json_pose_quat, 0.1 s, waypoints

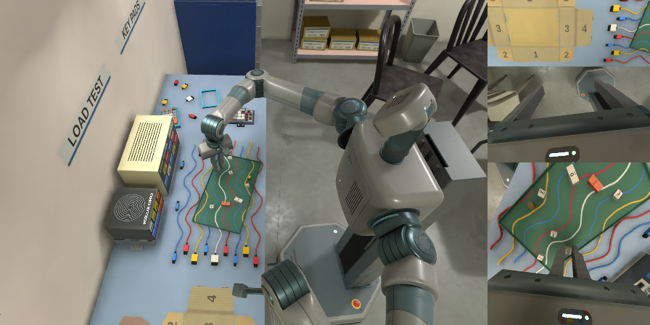R 561 -277 47, 1 0 -100, 93 36 1, 16. L 430 337 272, 0 0 -100, 0 -100 0, 128. Base. Camera 512 476 1119, -5 -58 -81, -100 10 -1
{"right": {"position": [0.561, -0.277, 0.047], "rotation": [0.001, 0.565, 0.825, 0.003], "gripper": 0.016}, "left": {"position": [0.430, 0.337, 0.272], "rotation": [0.000, 1.000, 0.001, -0.001], "gripper": 0.128}, "base": [0.000, 0.000, 0.000]}

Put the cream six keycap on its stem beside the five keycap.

{"right": {"position": [0.507, -0.399, 0.059], "rotation": [0.001, 0.405, 0.914, 0.004], "gripper": 0.013}, "left": {"position": [0.430, 0.337, 0.273], "rotation": [0.000, 1.000, 0.001, 0.000]}, "base": [0.001, 0.000, 0.000]}
